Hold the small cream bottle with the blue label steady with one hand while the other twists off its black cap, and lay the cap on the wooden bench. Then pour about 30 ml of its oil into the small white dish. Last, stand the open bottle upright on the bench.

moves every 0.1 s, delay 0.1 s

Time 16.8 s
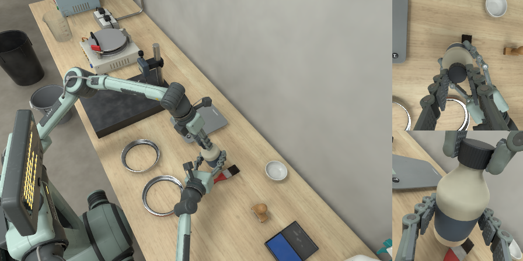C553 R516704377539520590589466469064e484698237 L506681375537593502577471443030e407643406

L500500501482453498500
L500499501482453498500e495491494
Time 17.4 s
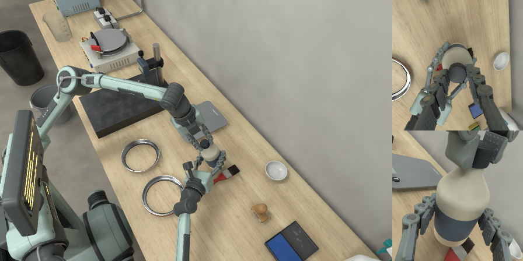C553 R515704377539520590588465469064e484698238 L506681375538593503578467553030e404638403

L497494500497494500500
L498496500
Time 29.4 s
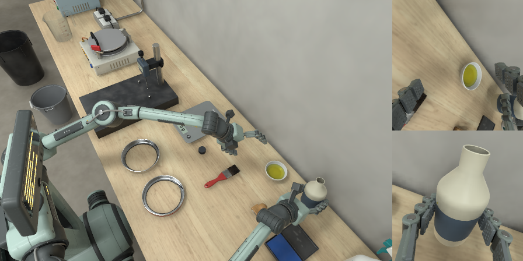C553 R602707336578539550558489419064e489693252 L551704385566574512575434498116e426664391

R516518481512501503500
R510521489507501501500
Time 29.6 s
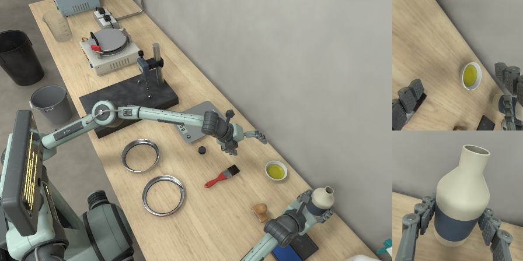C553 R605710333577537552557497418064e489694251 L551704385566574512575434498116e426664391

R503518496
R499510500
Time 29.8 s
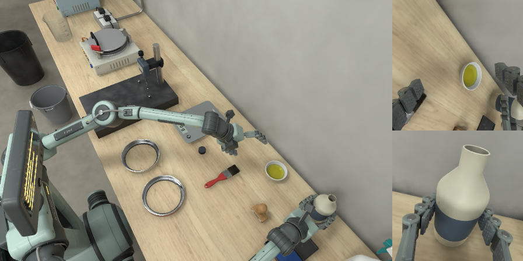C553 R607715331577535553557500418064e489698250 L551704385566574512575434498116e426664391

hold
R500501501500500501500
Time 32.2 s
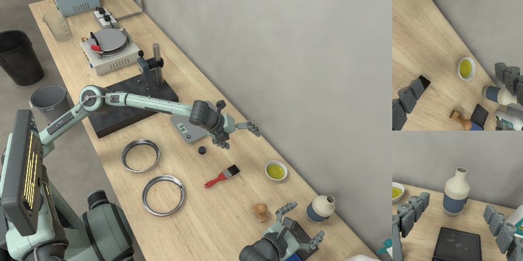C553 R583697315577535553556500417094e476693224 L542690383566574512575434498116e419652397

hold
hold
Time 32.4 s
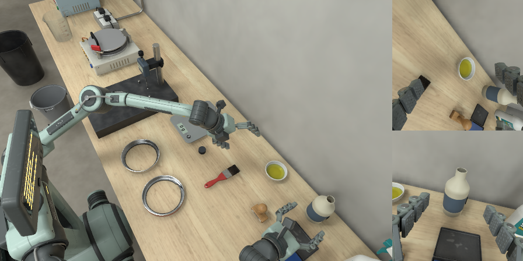C553 R583697315577535553556500417094e476693224 L541690383566574512575434498116e419652397

hold
hold
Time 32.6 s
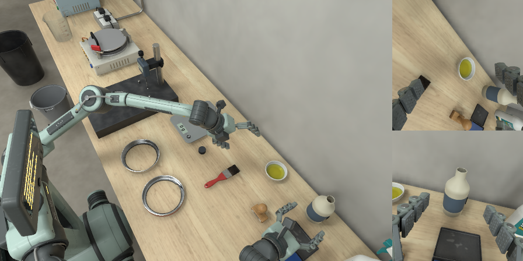C553 R583697315577535553556500417094e476693224 L542690383566574512575434498116e419652397

hold
hold
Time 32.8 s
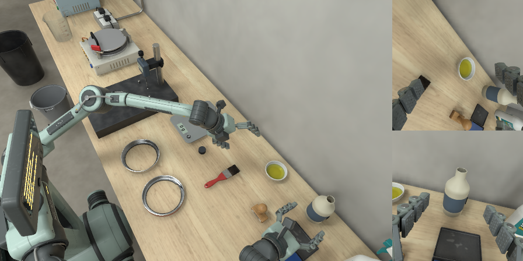C553 R583697315577535553556500417094e476693224 L542690383566574512575434498116e419652397

hold
hold
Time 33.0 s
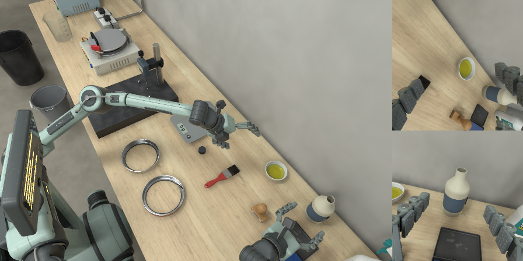C553 R583697315577535553556500417094e476693224 L542690383566574512575434498116e419652397

hold
hold
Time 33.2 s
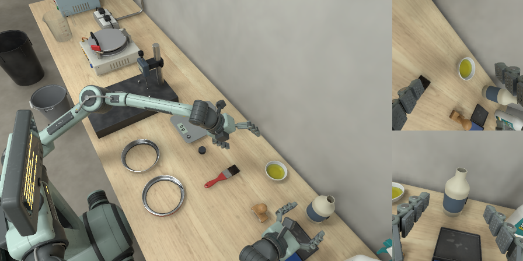C553 R583697315577535553556500417094e476693224 L542690383566574512575434498116e419652397

hold
hold
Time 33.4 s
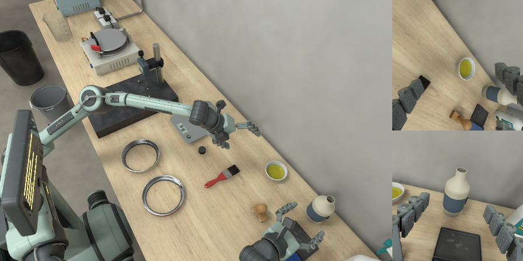C553 R583697315577535553556500417094e476693224 L542690383566574512575434498116e419652397

done
